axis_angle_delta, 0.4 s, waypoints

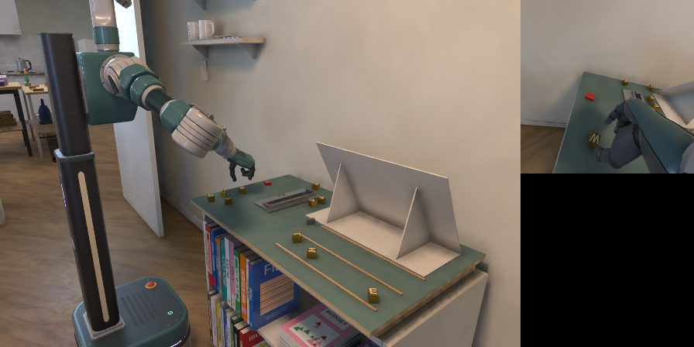R 422 -203 124, 12 28 -95, 93 -36 1, 27, tips 15 17 124, 15 76 126, 6 44 74, -10 40 66, -21 39 60. Base. Camera -264 -1264 569, 55 77 -32, 81 -59 -1

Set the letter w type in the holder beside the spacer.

position: 0.4 1.1 -4.6; rotation: -0.01 -0.02 1.00 3.2; gripper: 2.7; thumb: 0.0 0.0 0.0; index: 0.0 0.1 0.0; middle: 0.0 0.0 0.0; ring: 0.0 0.0 0.0; little: 0.0 0.0 0.0
base: 0.0 0.0 0.0
